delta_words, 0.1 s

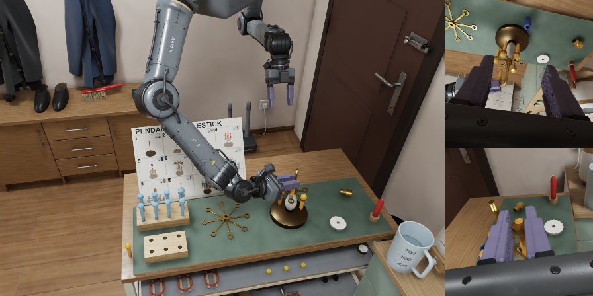R 244 791 813, 89 21 39, 40 0 -91, 19. L 224 663 1093, 8 91 -40, 98 0 21, 60. Base. Camera 1016, 1 63 78, 100 -2 0

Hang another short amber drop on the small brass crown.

R right 1 down 7 away 1 tipaway 0 close 9 L right 0 B500500500
